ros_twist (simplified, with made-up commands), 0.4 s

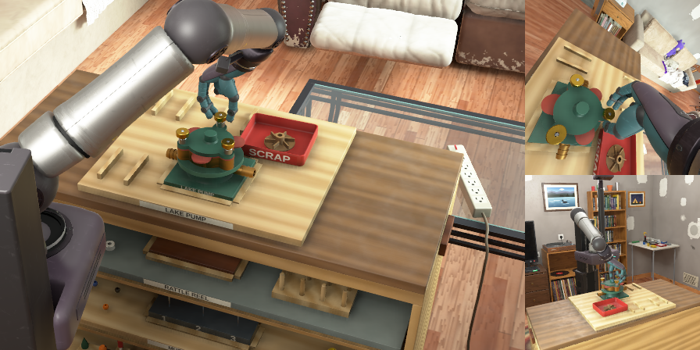R 565 -246 135, -5 -9 -100, 49 86 -10, 30, tips 15 24 124, 24 69 126, 6 70 125, -10 41 66, -21 39 59. Camera -941 -430 1107, 80 5 -60, 9 -100 3

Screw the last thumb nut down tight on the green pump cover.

twist: {linear: {x: 0.001, y: -0.001, z: 0.001}, angular: {x: 0.01, y: 0.00, z: 1.48}}
gripper: {position: 0.019}
thumb: {thumb_x: 0.001, thumb_y: 0.016, thumb_z: 0.000}
index: {index_x: -0.001, index_y: -0.011, index_z: -0.002}
middle: {middle_x: 0.000, middle_y: -0.017, middle_z: 0.000}
ring: {ring_x: 0.000, ring_y: 0.000, ring_z: 0.000}
little: {little_x: 0.000, little_y: 0.000, little_z: 0.000}
